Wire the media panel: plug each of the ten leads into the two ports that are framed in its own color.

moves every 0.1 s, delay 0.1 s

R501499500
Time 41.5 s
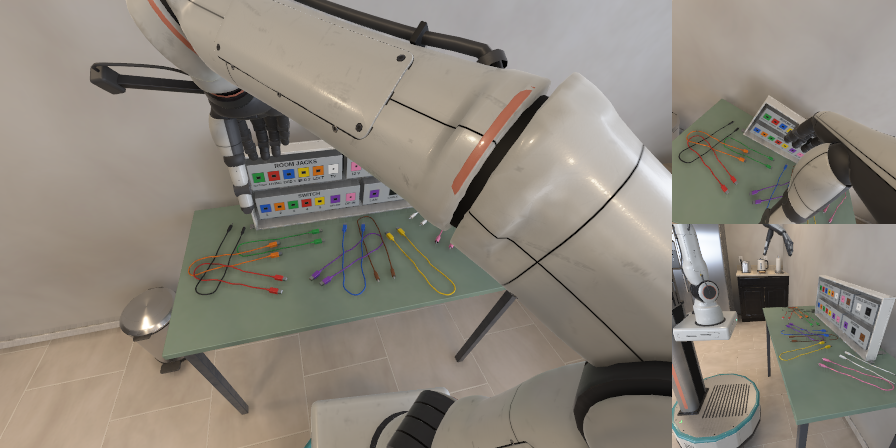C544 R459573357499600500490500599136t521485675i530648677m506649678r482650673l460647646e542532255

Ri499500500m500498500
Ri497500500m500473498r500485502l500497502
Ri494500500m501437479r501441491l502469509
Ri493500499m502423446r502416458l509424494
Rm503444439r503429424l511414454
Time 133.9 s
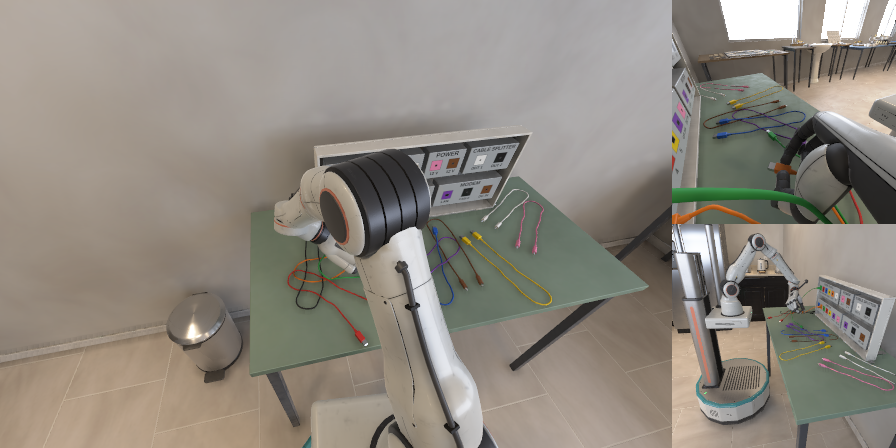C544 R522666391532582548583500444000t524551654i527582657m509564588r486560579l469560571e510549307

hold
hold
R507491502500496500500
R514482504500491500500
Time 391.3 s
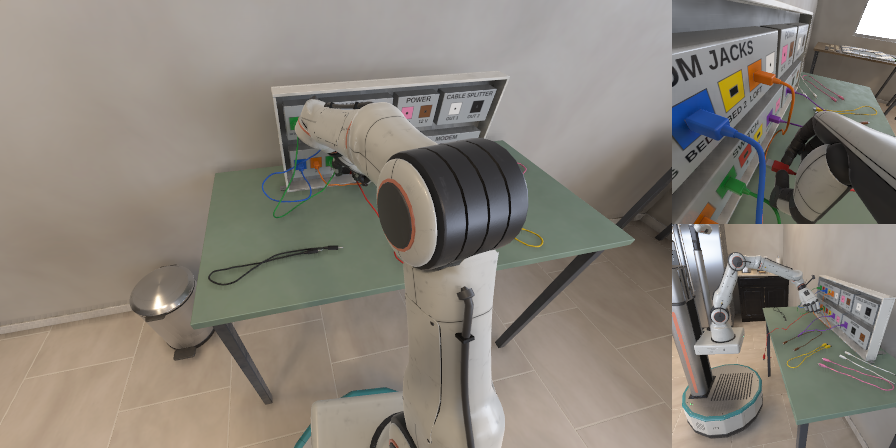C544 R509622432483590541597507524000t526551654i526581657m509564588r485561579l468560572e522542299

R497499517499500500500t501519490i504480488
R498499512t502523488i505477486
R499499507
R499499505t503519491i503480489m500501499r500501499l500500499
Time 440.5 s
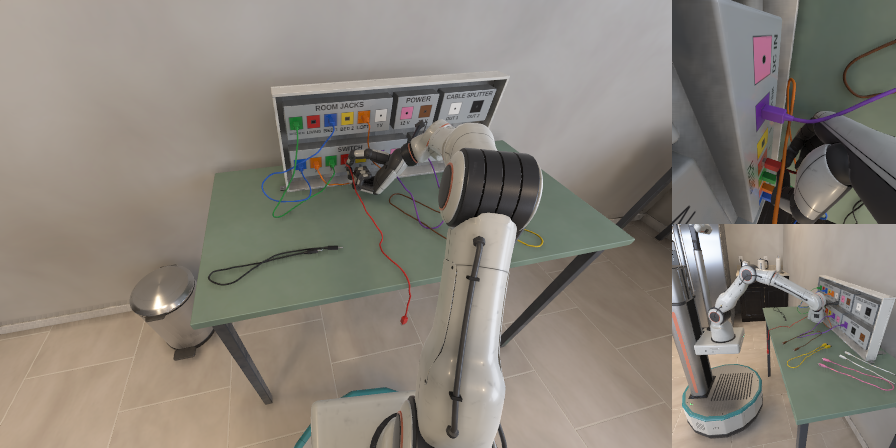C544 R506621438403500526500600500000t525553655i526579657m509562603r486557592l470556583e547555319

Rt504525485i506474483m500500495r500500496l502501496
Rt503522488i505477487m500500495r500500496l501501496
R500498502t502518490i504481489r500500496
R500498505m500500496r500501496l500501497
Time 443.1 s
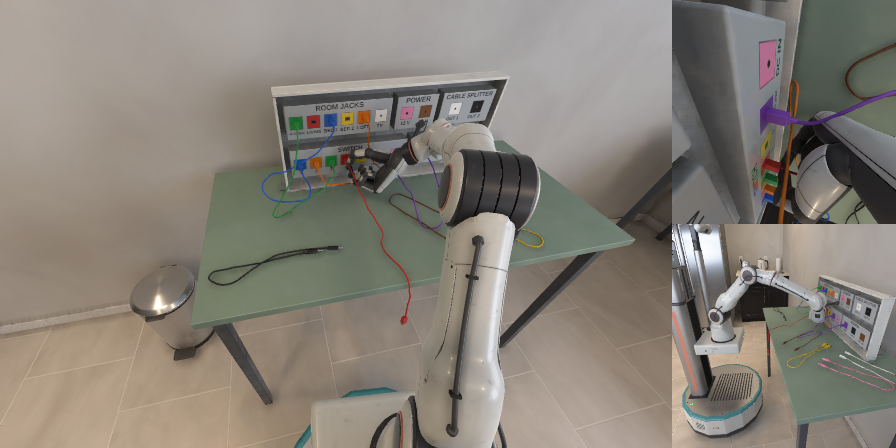C544 R506620439403500526500600500000t522554654i526580657m509562595r486560583l469557577e547556321

Rt502491501i499509500m499500503
Rt500495501i499505501m499500503r500500503l501499504
Rt500499500i500501500m500500503l500500502
R501499497t500499500i500501500m500500503
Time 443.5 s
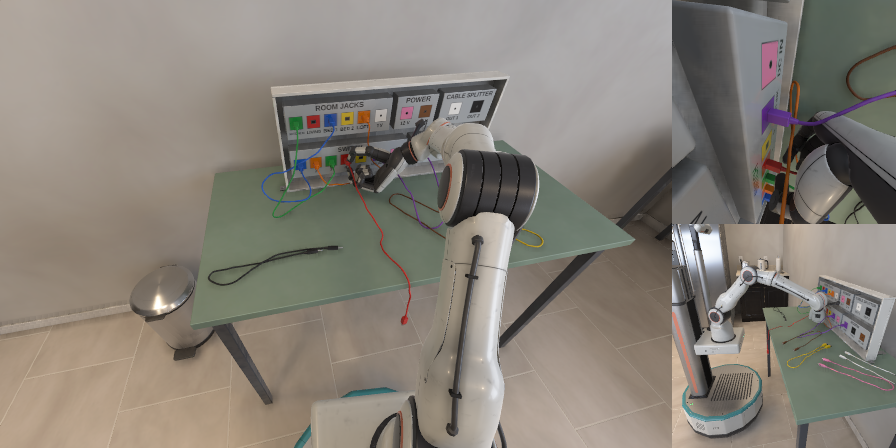C544 R506620440403500526500600500008t524545655i525589657m509562600r486558591l470555584e547556321

R508499491t500495500i500504500m500500503r500499502
R515497483m500500503
R517493470m500500503
R515489458t500499500
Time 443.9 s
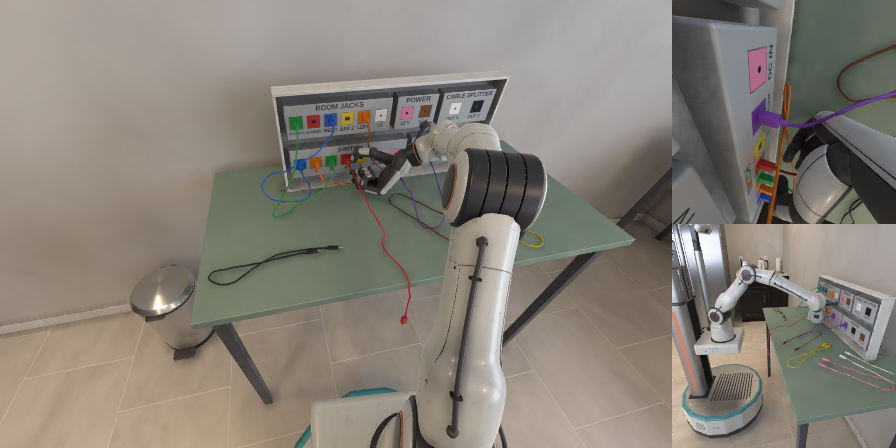C544 R510620434403500526500600500014t524541655i525592657m509561604r486557593l470556584e549551315

R513487451
R512486449500498499500
R512486450501495497500
R512488457502491495500
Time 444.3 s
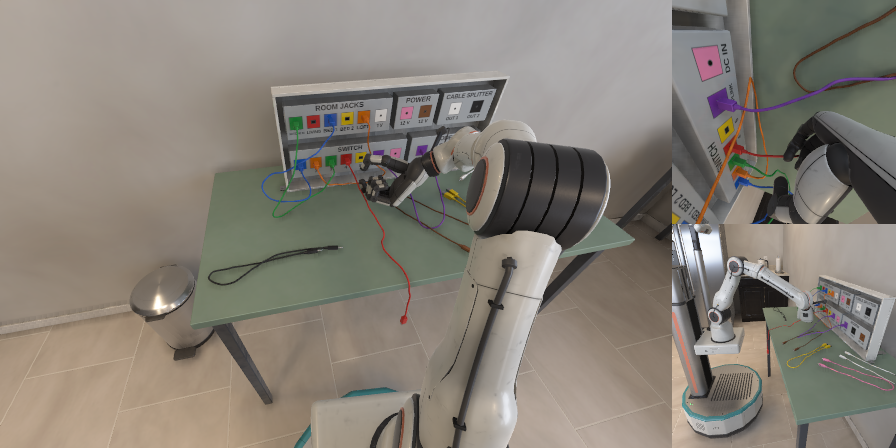C544 R517615414403501526501600501015t524541655i525593657m509561605r486557593l470556585e548541298

R509493471502487493500
R508496484503484490500
R506498491504483489500
R506498492505483490500
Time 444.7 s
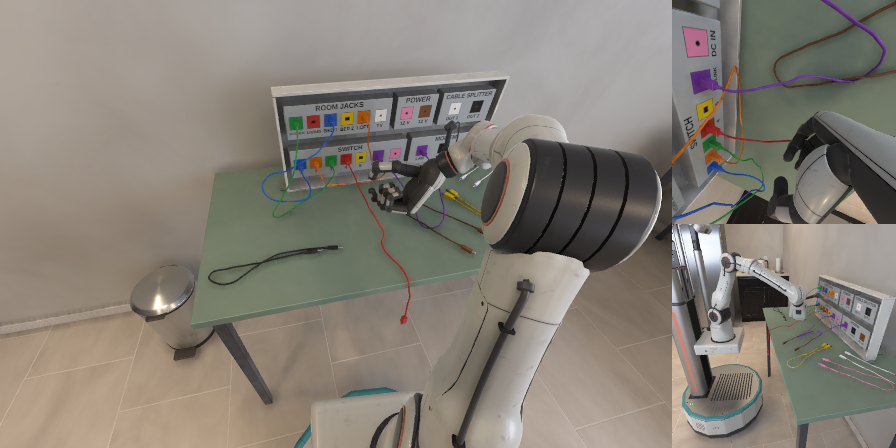C544 R520612402401510511511599505015t524541655i525593657m509561605r486557593l470556584e547539295

R506498491506483490500
R506498491506483490500
R505498490507484491500
R505498490507484492500
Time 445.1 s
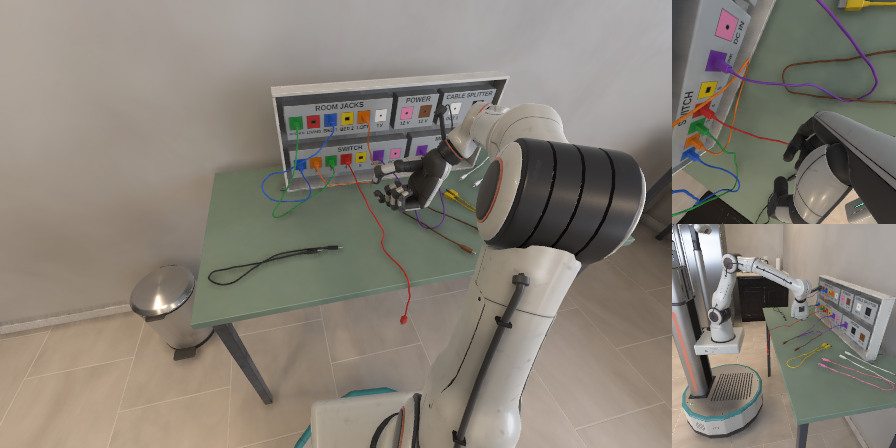C544 R523613397404525489523596518015t524541655i525593657m509561605r486557593l470556584e547540298

R505498490508484492500
R505499490508484492500
R505498489509485493500
R505498489509485493500
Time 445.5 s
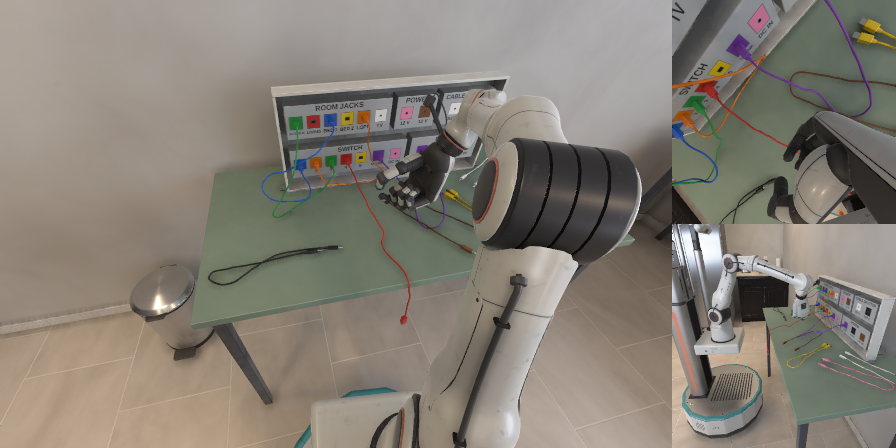C544 R527613392414541469529588537015t524541655i525593657m509561605r486557593l470556584e546540296

R505498489509484494500
R505498489510484494500
R505499488510485495500
R504498488510485496500
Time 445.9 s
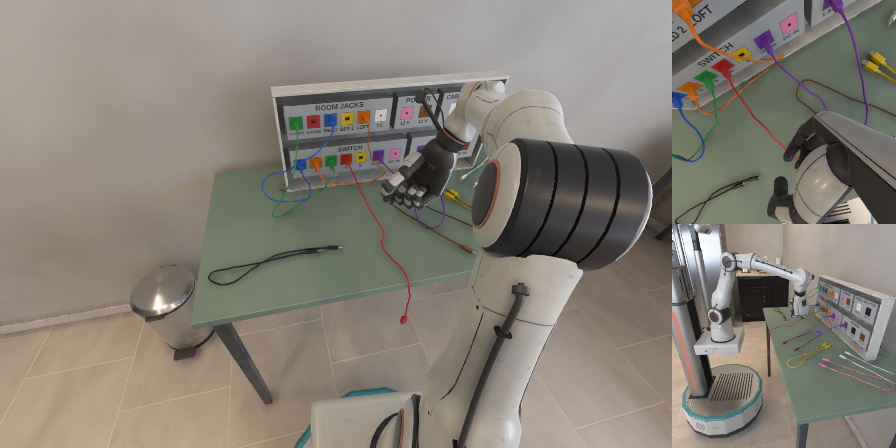C544 R530613386428554457525579556015t524541655i525593657m509561605r486557593l470556584e544538292

R504499488511485496500
R504499488511485496500
R505499488511485497500
R505499488510484498500
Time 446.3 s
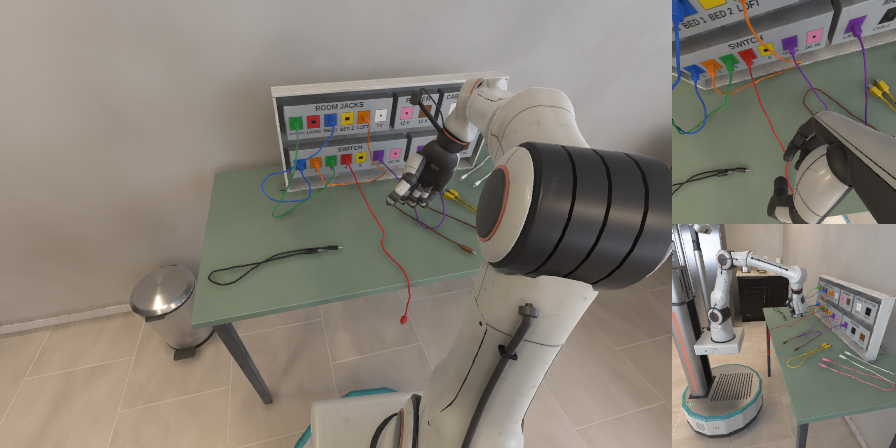C544 R532614381442565451514567573015t524541655i525593657m509561605r486557593l470556584e542536286

R505500489510484499500
R503502490509484500500
R503503492508483501500
R502503493507483501500
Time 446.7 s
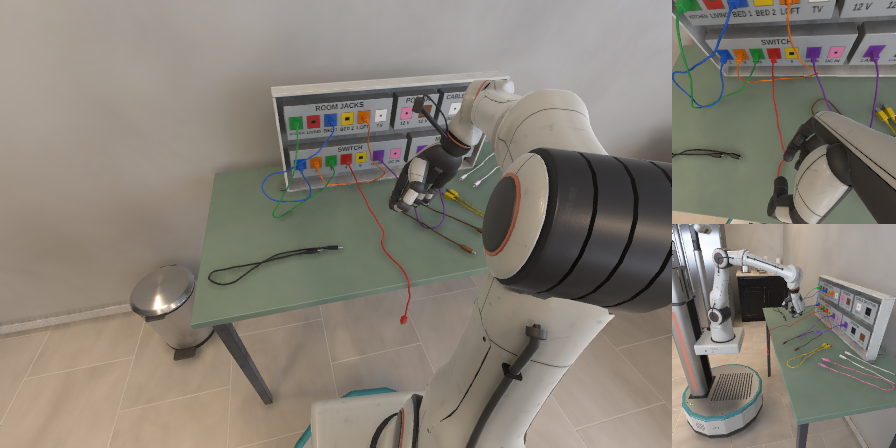C544 R535615377455573449495555583015t524541655i525593657m509561605r486557593l470556584e542535283

R502504493507483501500
R502504493507482501500
R502505493506482502500
R502505493505483503500
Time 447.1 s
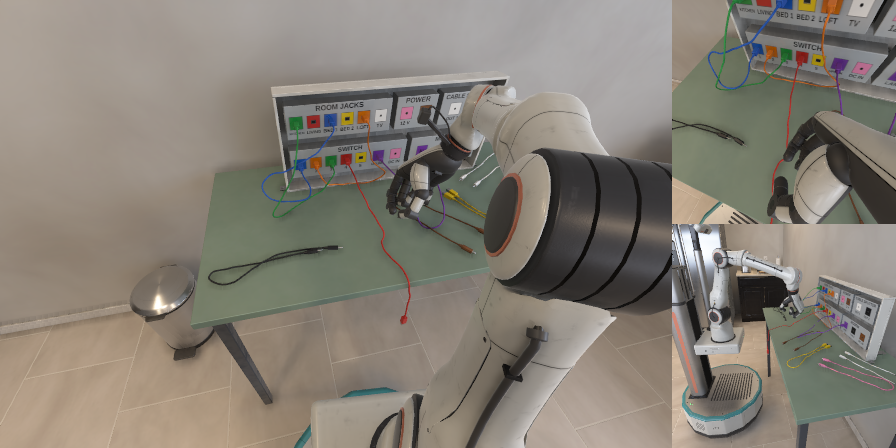C544 R537617374469579446471546584015t524541655i525593657m509561605r486557593l470556584e542535284

R503505494505483503500
R503505494506482503500
R502505493506482504500
R502505493505483505500
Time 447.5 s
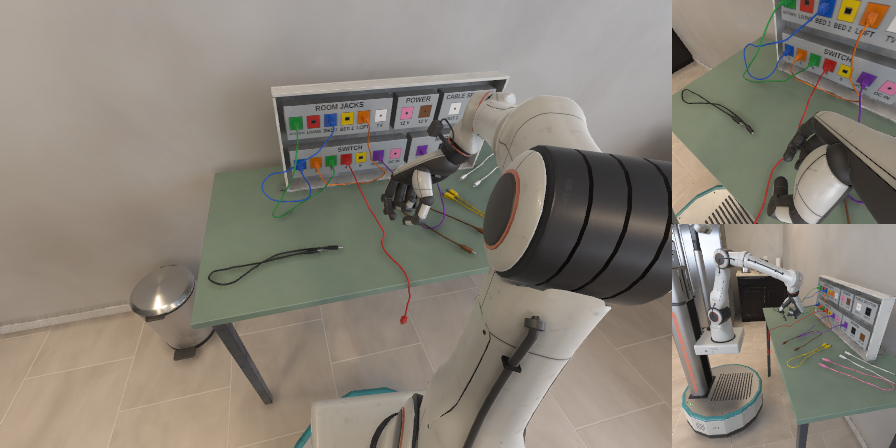C544 R538620371480582447447537576015t524541655i525593657m509561605r486557593l470556584e543536286

R502505493504483505500
R502505493504482504500
R503505493504482505500
R503505493504482505500
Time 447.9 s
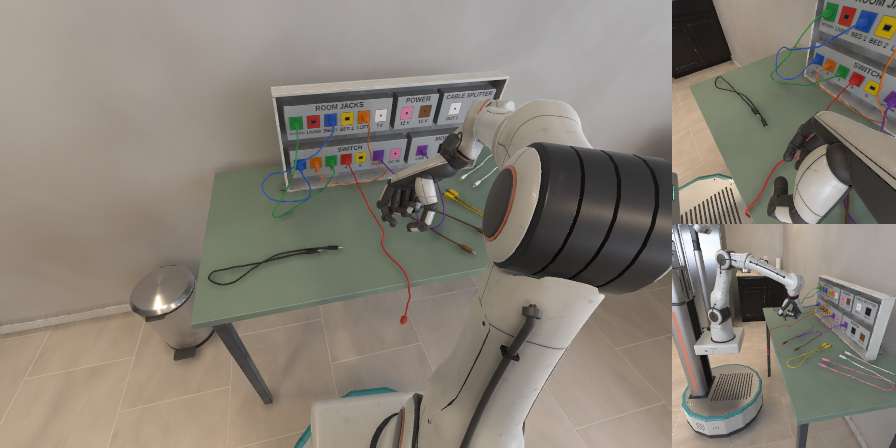C544 R540623369489585448426528561015t524541655i525593657m509561605r486557593l470556584e545537289

R503505493503482505500
R502505493502482506500
R503505494502483506500
R503505494502483506500
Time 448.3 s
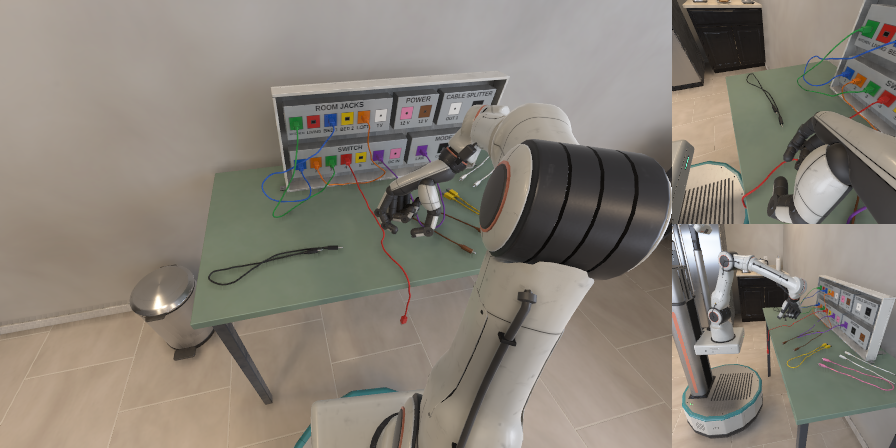C544 R541625366496587451410518540015t524541655i525593657m509561605r486557593l470556584e546539294

R503505493501482506500
R503505493501482506500
R503505494500483506500
R502505494500485506500
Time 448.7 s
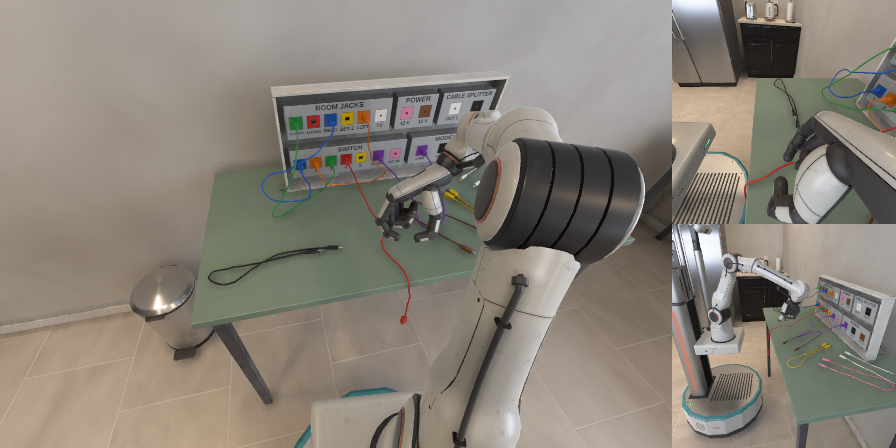C544 R543628363501588453401509515015t524541655i525593657m509561605r486557593l470556584e547541299

R502504495500487505500
R502503495499489504500
R502502496499491503500
R501502497499493502500
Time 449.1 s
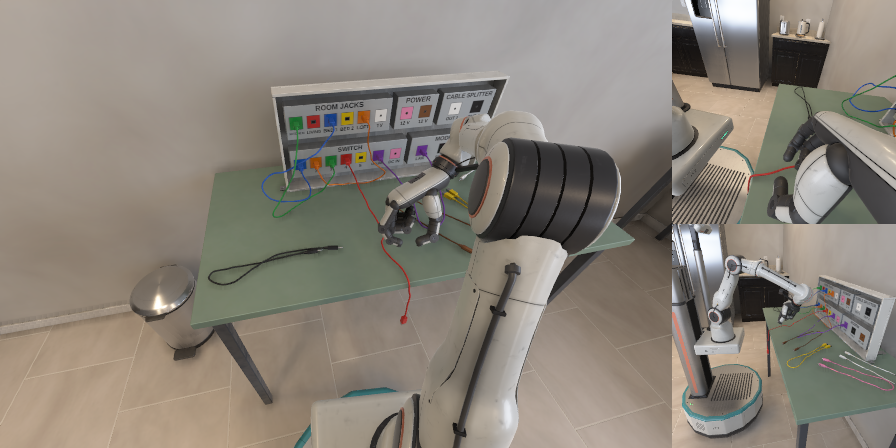C544 R544630362503589454400502497015t524541655i525593657m509561605r486557593l470556584e548543302

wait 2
R500499499500500500500
hold
R500500498t500502500i500498500
R498505492500498500500t500505498i500495498m500501499r500500499l500500499
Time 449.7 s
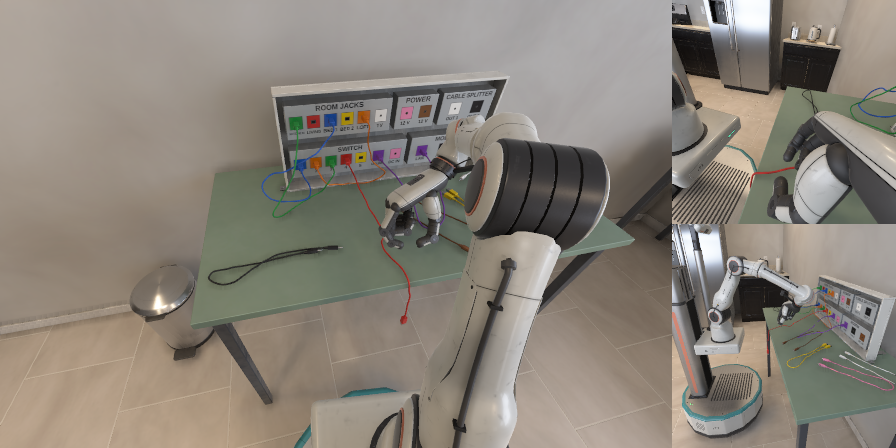C544 R544630361504588453400500491015t524541655i525593657m509561605r486557593l470556584e548544304

R496511486500496500500t500502500i500498500m500501500r500500501l501500500
R494516482500494500500t501506498i501495498m500500498r500500499l501500499
R494519481500494500500t500499501i500501501m500500501r500500501l500500501
R495520484500495500500
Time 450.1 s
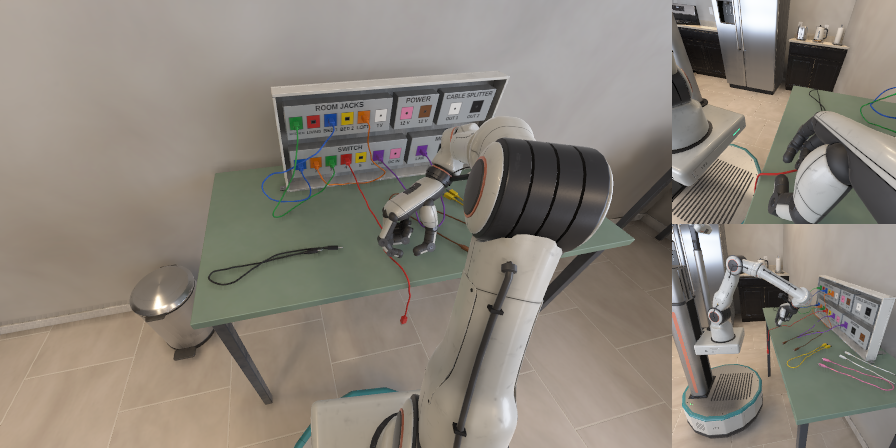C544 R542636355507588454401500484008t525546653i525588656m509562604r486557593l470556584e546542302

R497518491
R499515496
R500512498t500499500
R500506499
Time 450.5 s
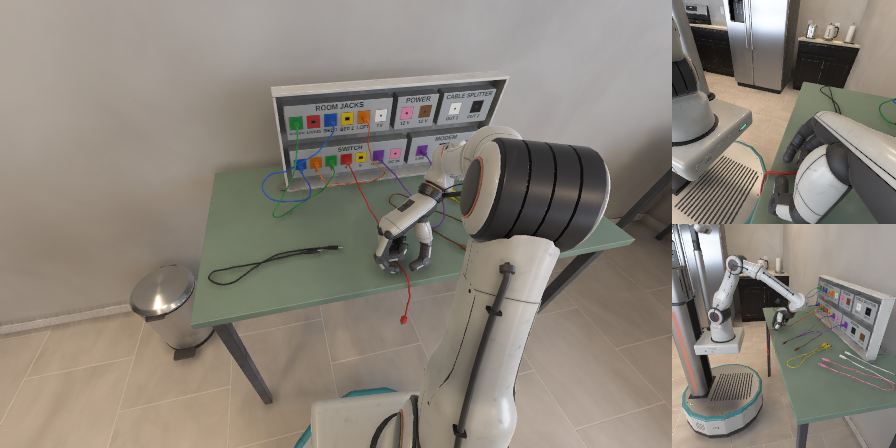C544 R542644352509588454402500481011t524543655i525590657m509562605r486557594l469556585e546543303

hold
hold
Rt500503500i500497500
Rt500505500i500495500
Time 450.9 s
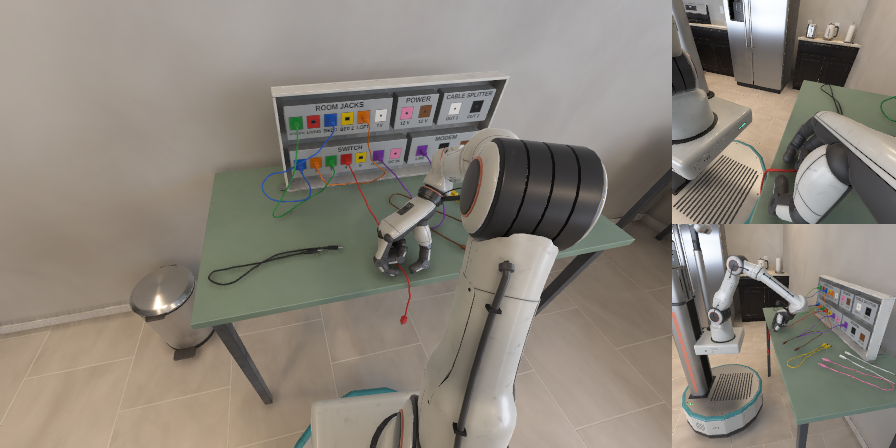C544 R541645352509588454402500481011t524543654i525590657m509562605r486557594l469556585e546543303

Ri500495500
Rt500503500i500495500
Rt500502500i501495500
Rt500502500i501494500
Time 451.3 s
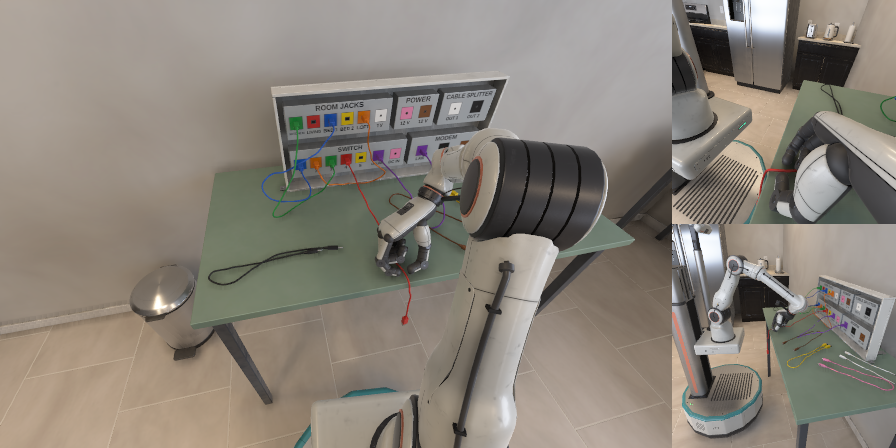C544 R541645352509588454402500481003t524548655i525584657m509562605r486557594l469556585e546543303

Rt500503500i501494500
Rt500503500i500494500
Rt500504500i500494500
Rt500504500i501494499
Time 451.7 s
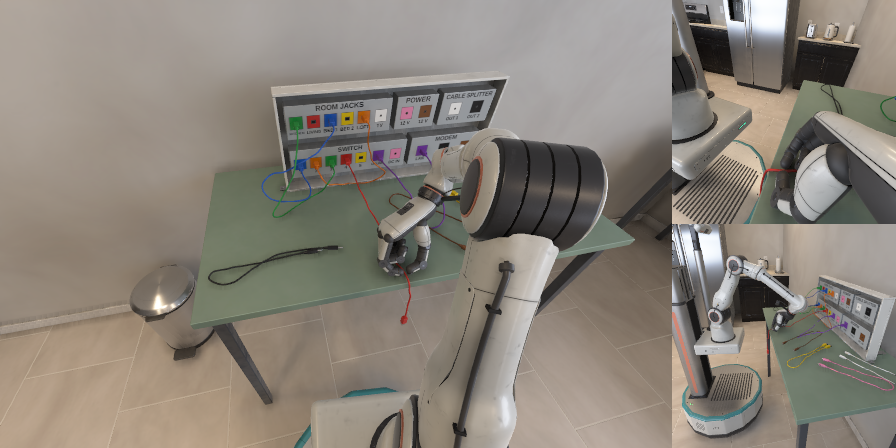C544 R541645352509588454402500481000t524552655i526577657m509562605r486557594l469556585e546543303

Rt500504500i501494499
Rt500504500i501495499
Rt500505500
Rt500506499
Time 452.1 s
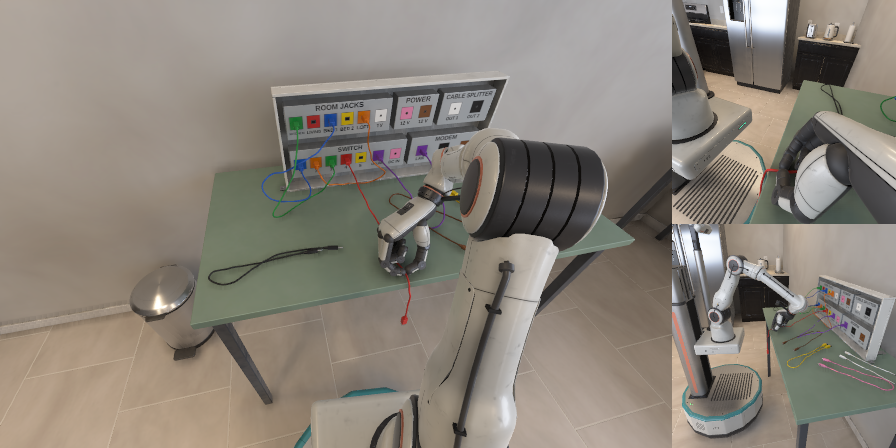C544 R541645352509588454402500481000t524554656i527574658m509562605r486557594l469556585e546543303

Rt502513493i503487491m500500498r499500498l501500498
Rt504525484i506475481m500499495r500500496l501501496
Rt506535476i508467472r500500496
Rm500500495r500500496l501501496
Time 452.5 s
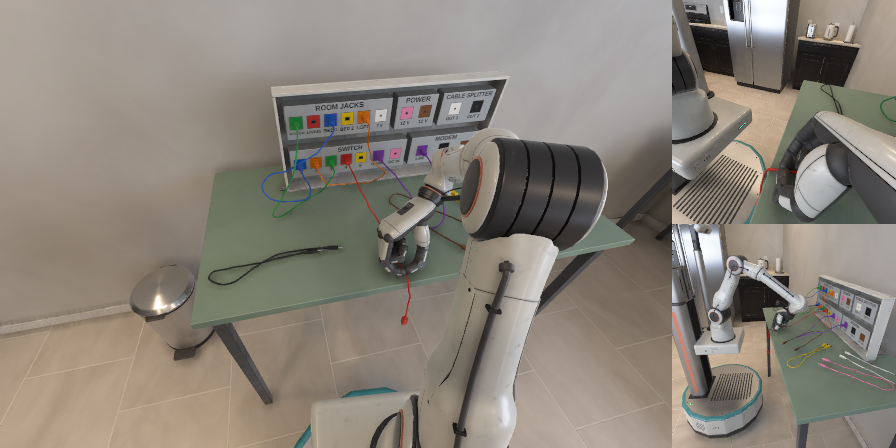C544 R541645352509588454402500481000t525556655i527573657m509561601r486557590l470556582e546543303

R500498500m500500495r500500496l501501497
R500491503500502500500t506533477r500500496l501501497
R500481505500505500500m500500496r500501496l500501497
R499472508500508500500m500500496r500501496l500500497
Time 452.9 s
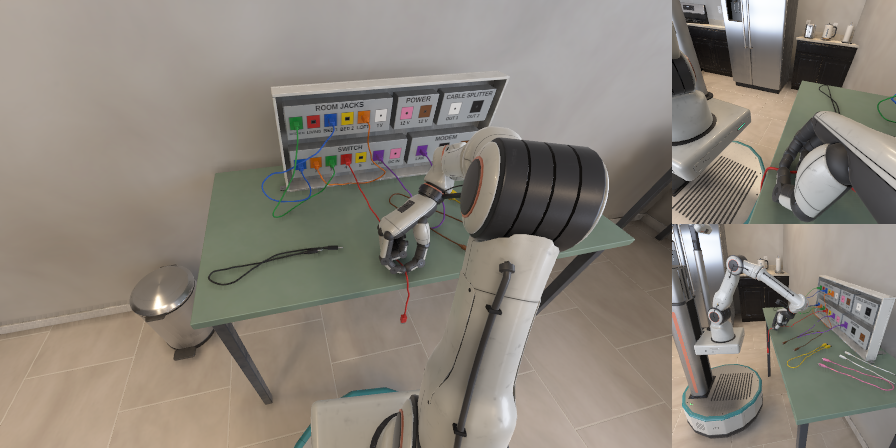C544 R541641353507588454401500484000t525557655i527573657m509561596r486557586l470558578e546542302

R499467510500510500500m500500496r500501496l500501497
R498467510500511500500m500500496r499501496l500501497
R498470508500512500500m500501497l500501497
R497473507500513500500r499502498
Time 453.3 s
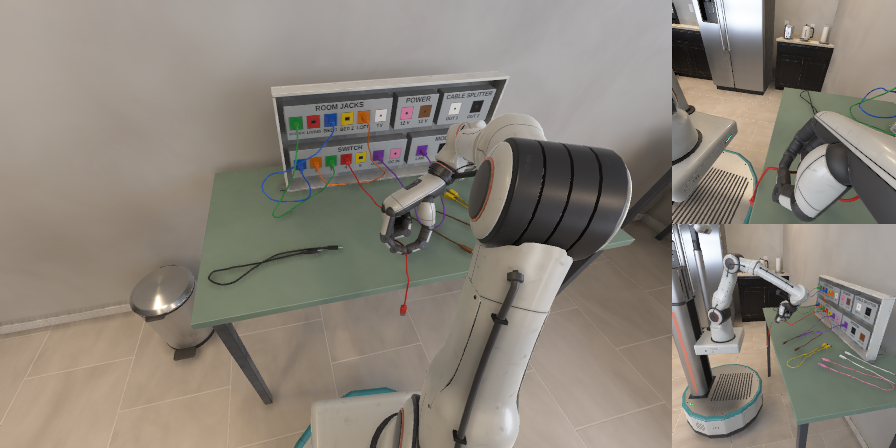C544 R540629357501588453400500498000t525557655i527573657m509562591r486558581l469559574e546541299

R498474507500513500500m500502498
R498475507500512500500r500502499
R497476507500512501500r500502499
R497477506500513501500
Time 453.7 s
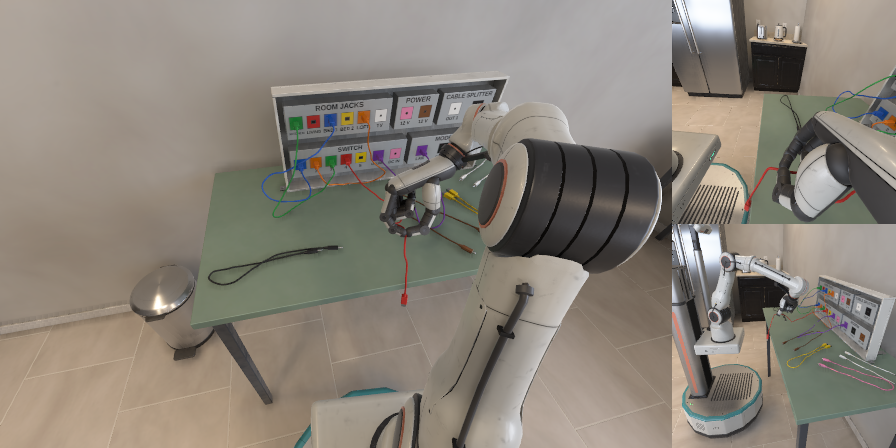C544 R538616361491588454402500520000t525557655i527573657m509564589r486560580l469559573e546538293

R497477506500513500500
R497477506500512500500
R497476506500512500500
R497476505501513500500
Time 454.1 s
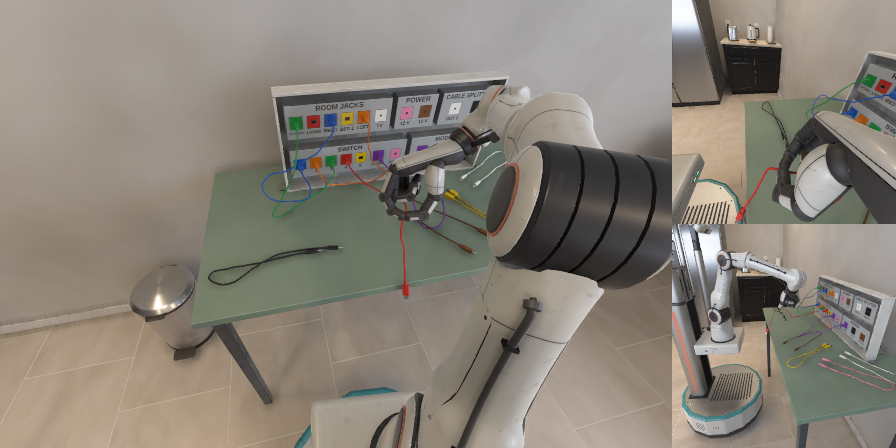C544 R536606364482588456408500538000t525557655i527573657m509564589r486561580l469559573e545537288

R497477505501512500500
R497479505500511500500
R497481505500511500500
R498483504501510500500
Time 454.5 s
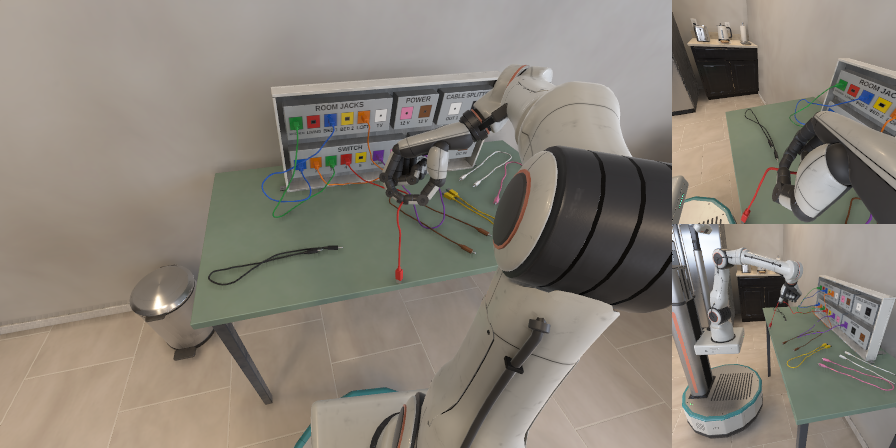C544 R535597367474588460416500554000t525557655i527573657m509564589r486561580l469559573e544535283

R498486502501507500500
R499492501500504500500
hold
hold
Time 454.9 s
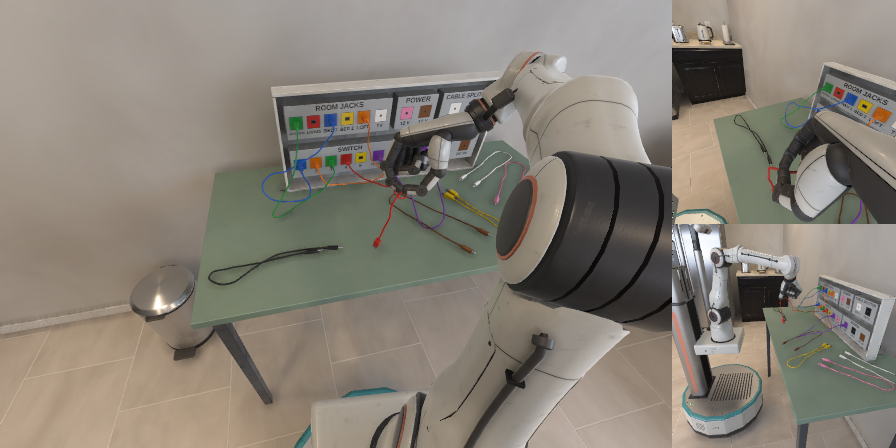C544 R534593369472588462420500560000t525557655i527573657m509564589r486561580l469559573e543534281

hold
hold
hold
R500500499
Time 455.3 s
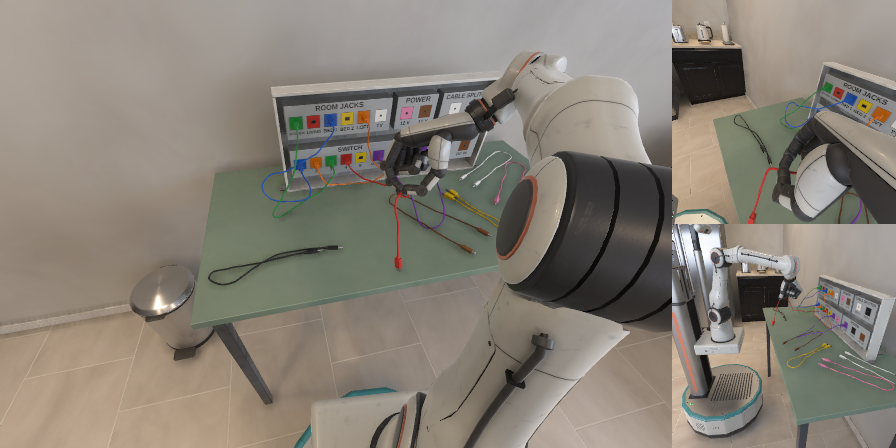C544 R534593368472588462420500560000t525557655i527573657m509564589r486561580l469559573e543534280

hold
hold
hold
hold
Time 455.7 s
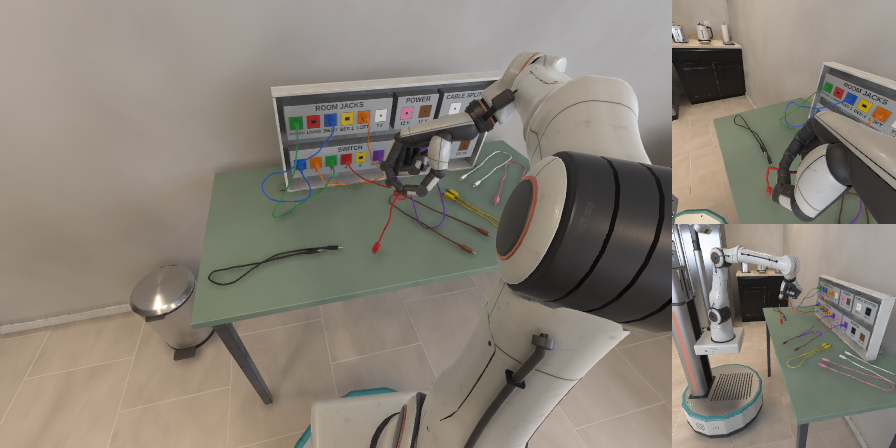C544 R534593368472588462420500560000t525557655i527573657m509564589r486561580l469559573e543534280

hold
hold
hold
hold
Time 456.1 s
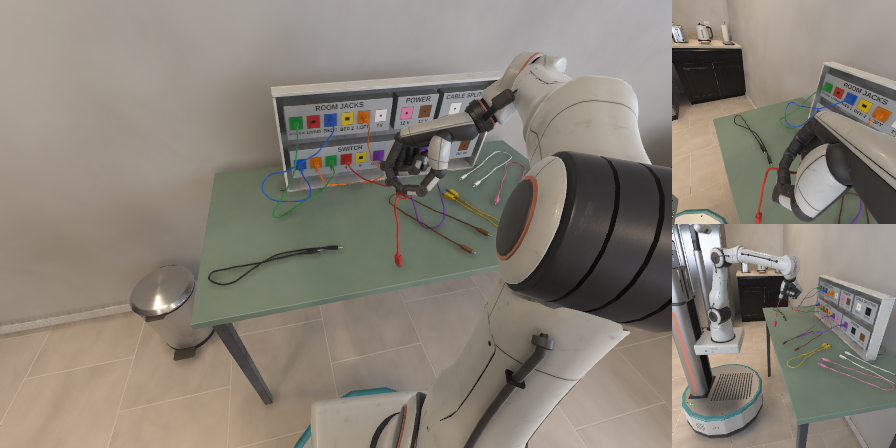C544 R534593368472588462420500560000t525557655i527573657m509564589r486561580l469559573e543534280

hold
hold
hold
R492500497500503500500
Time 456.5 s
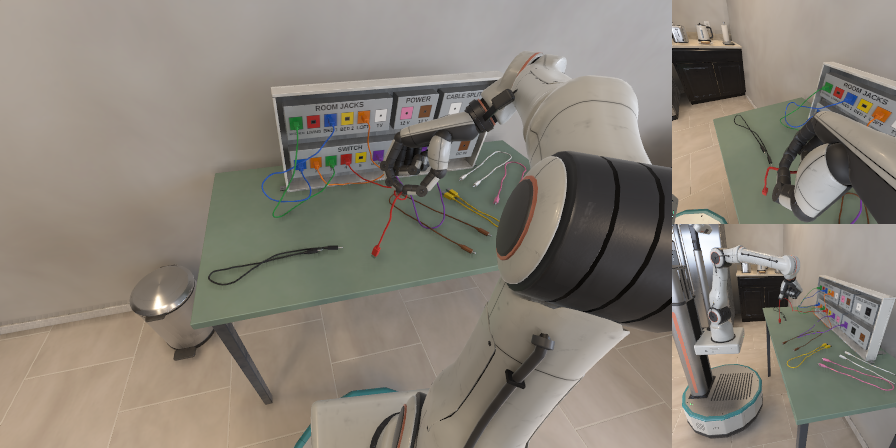C544 R534593368472588462420500560000t525557655i527573657m509564589r486561580l469559573e543534280

R482500494500507500500
R476500491501509500500
R473500490501510500500
R473500490501510500500
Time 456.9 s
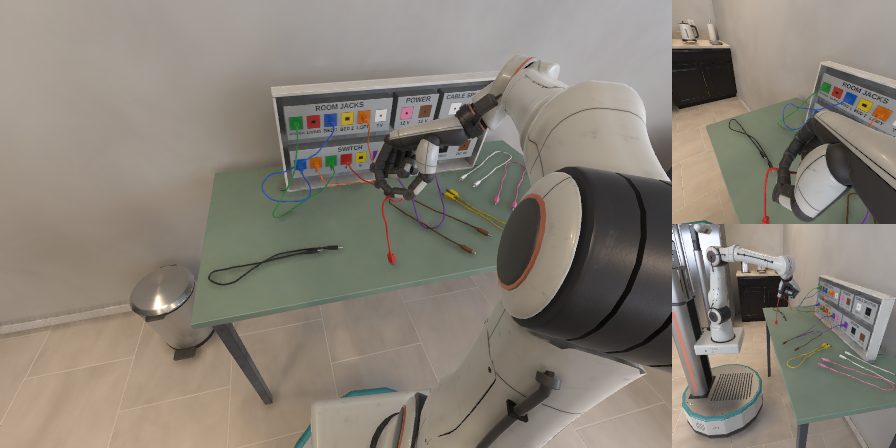C544 R524594366467588466428500569000t525557655i527573657m509564589r486561580l469559573e539532270

R473500491501510500500
R473500491501511500500
R473500490501511500500
R474501490501510500500
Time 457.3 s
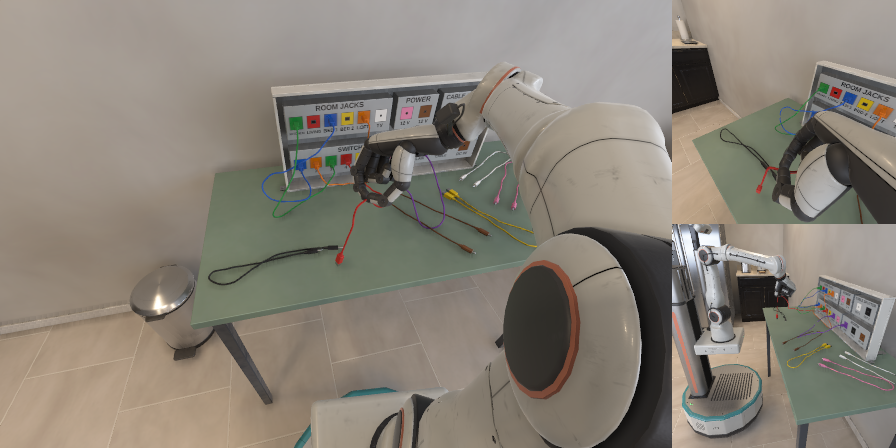C544 R512594362463588472439500580000t525557655i527573657m509564589r486561580l469559573e534532257

R476504491500510500500
R486512494500509500500
R497521498501508500500
R510523503501505500500
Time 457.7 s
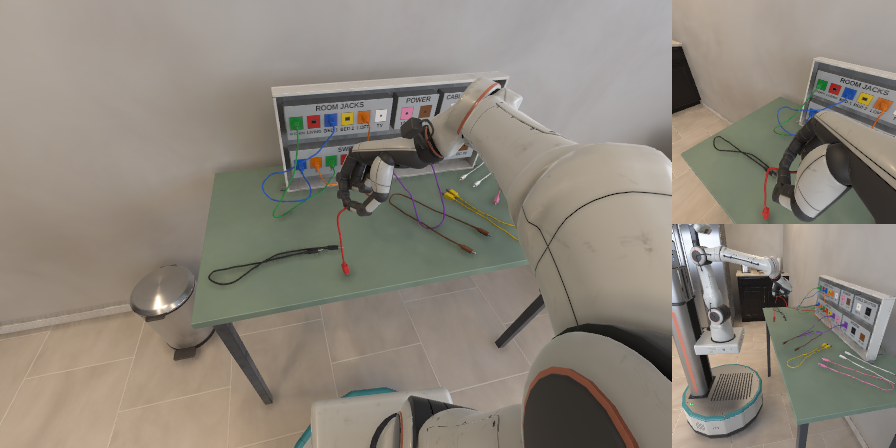C544 R505599360459588477450500587000t525557655i527573657m509564589r486561580l469559573e533533248

R518520507
R522517510500501500500
R523517510
R522516509
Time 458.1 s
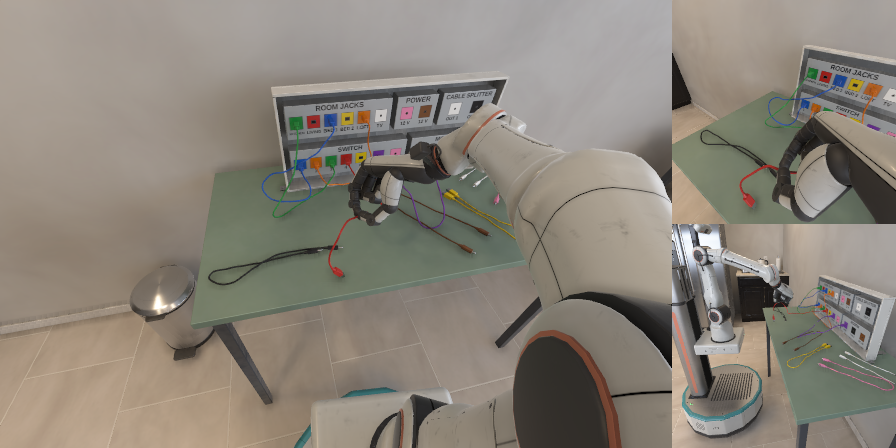C544 R514608364459588478452500588000t525557655i527573657m509564589r486561580l469559573e533532254

R522517509
R521518510
R521519510
R520519509
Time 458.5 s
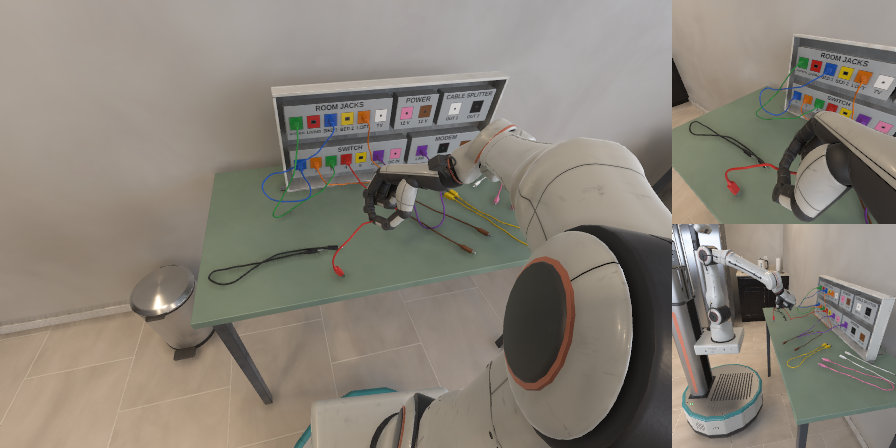C544 R523616368459588477452500588000t525557655i527573657m509564589r486561580l469559573e536532263

R520519509
R519520509
R518520509
R518520510501499500500
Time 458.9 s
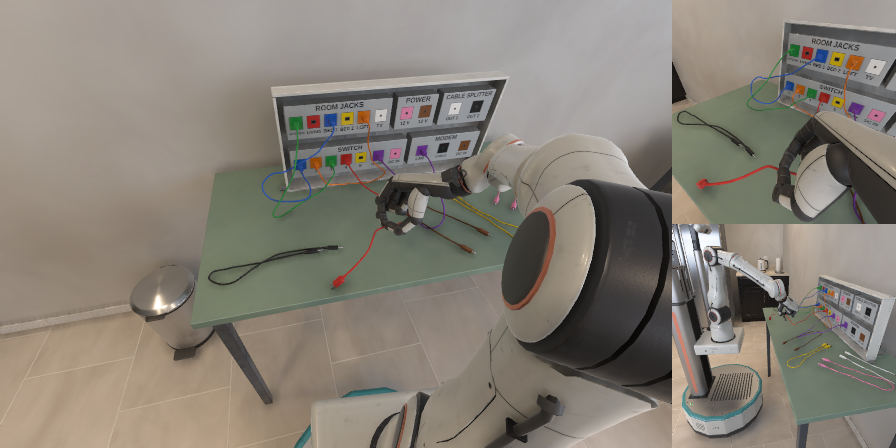C544 R532625373459588477452500588000t525557655i527573657m509564589r486561580l469559573e540533272

R518521510
R516521510500499499500
R515520509500499499500
R513517507501499499500
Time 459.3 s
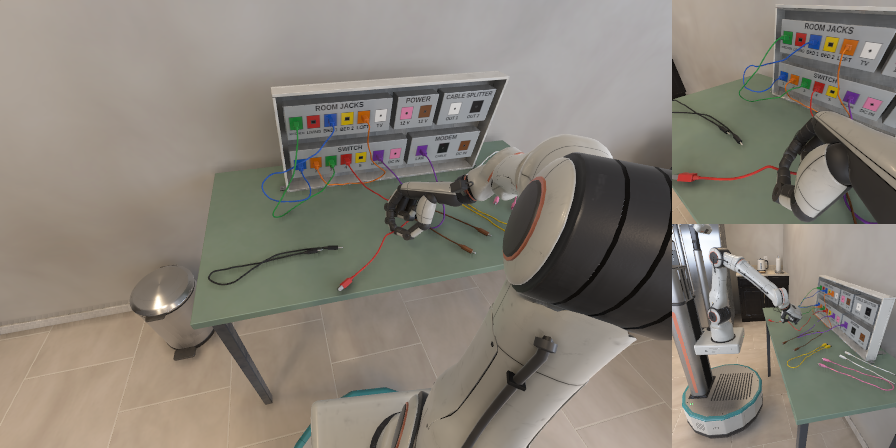C544 R539634377459588476450500587000t525557655i527573657m509564589r486561580l469559573e545535282

R510513505501499500500
R506506503
hold
hold
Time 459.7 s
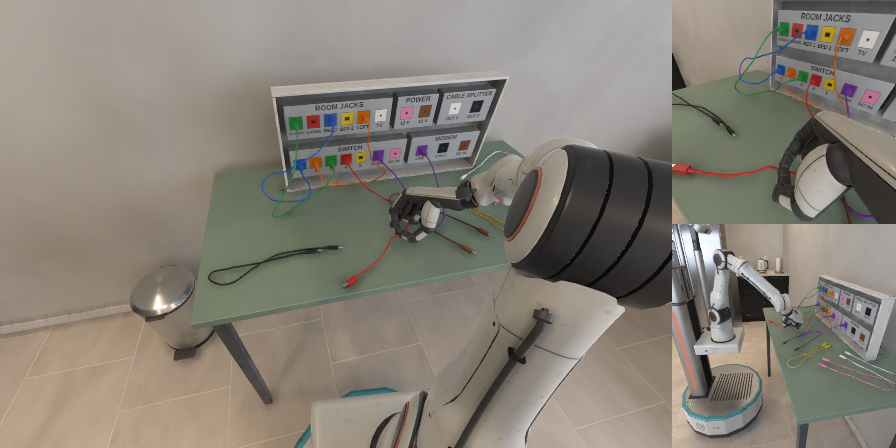C544 R542638379459588476449500586000t525557655i527573657m509564589r486561580l469559573e548536285

hold
R500502506500501499500
R500504514500503500500
R500506516500504500500
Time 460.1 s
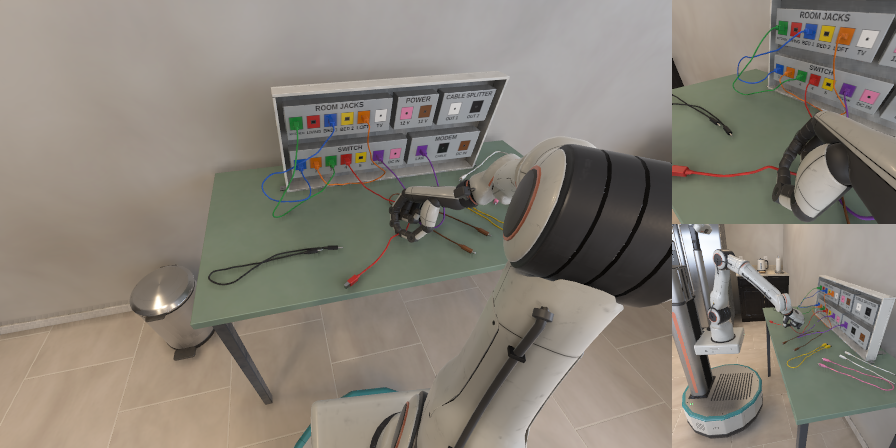C544 R542639382459588477451500587000t525557655i527573657m509564589r486561580l469559573e548537287

R500506515500504500500
R500508513500503500500
R500510512501503500500
R499510509501503500500
